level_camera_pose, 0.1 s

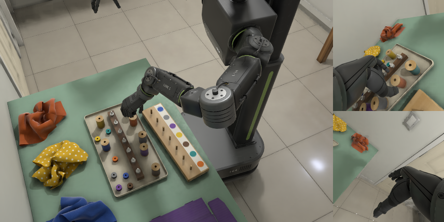R -248 817 1170, 0 100 0, -96 0 -29, 81, tips 13 -10 103, 18 89 104, 3 90 105, -11 90 102, -24 88 86. L -127 989 751, 0 100 0, 96 0 29, 29, tips 12 -11 104, 12 -68 105, 5 -36 62, -8 -34 55, -18 -33 50. Base. Camera 1065, 0 79 61, 100 0 0
R438704542500600500404500471081t500500500i500500500m500500500r500500500l500500500 L468747438500600500596500529029t500500500i500500500m500500500r500500500l500500500 B500500500

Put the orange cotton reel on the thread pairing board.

L468749438500600500596500529030t500501500
